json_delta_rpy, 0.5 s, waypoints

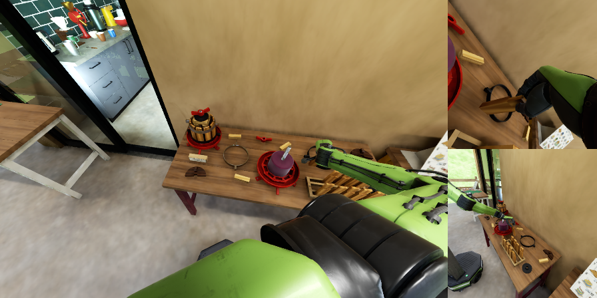R 332 -670 207, -13 -51 -85, 81 -55 20, 6, tips 15 37 124, 24 57 126, 6 57 125, -10 43 56. Base. Head -23 53. Camera 117 -30 839, 56 -24 -79, -39 -92 0

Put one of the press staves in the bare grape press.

{"arm": {"position": {"x": 100.3, "y": 64.9, "z": 23.0}, "rotation": {"roll": 1.9, "pitch": 0.8, "yaw": -0.9}, "grip": 0.00, "thumb": {"thumb_x": 2.0, "thumb_y": 11.0, "thumb_z": -3.0}, "index": {"index_x": -2.0, "index_y": -7.0, "index_z": -2.0}, "middle": {"middle_x": -0.5, "middle_y": -6.0, "middle_z": -2.6}, "ring": {"ring_x": 0.0, "ring_y": -0.8, "ring_z": 0.5}}, "base": {"forward": 0.1, "left": 0.0, "turn_left": 0.0}, "head": {"pan": 0.1, "tilt": 0.0}}
